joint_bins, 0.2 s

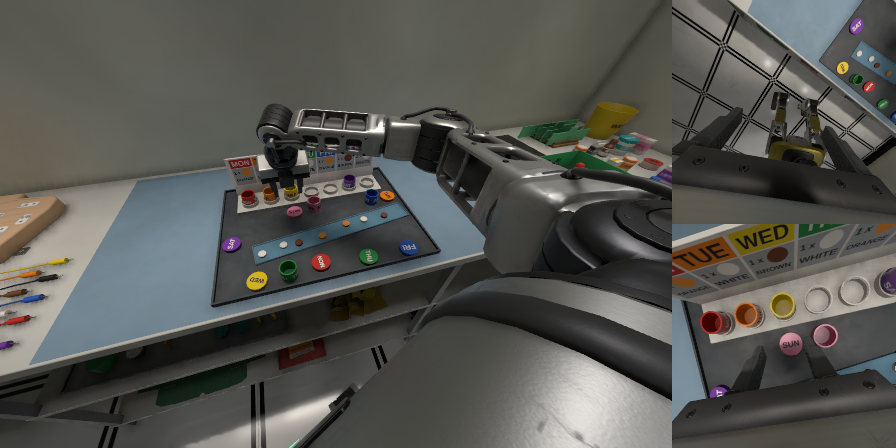R joints 76 40 -79 87 -119 83 -112, 568 -233 94, 33 -12 -94, -37 -93 -1, 52. L joints 145 43 -104 113 -44 98 -112, 305 154 373, 0 0 -100, 0 -100 0, 110. Torso joints 406. Base. Head -37 46. Camera 104 -48 460, 56 -42 -72, -60 -80 0

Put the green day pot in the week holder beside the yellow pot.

125 135 127 168 125 142 158 126 128 128 128 128 128 128 128 255 128 128 128 128 128 128
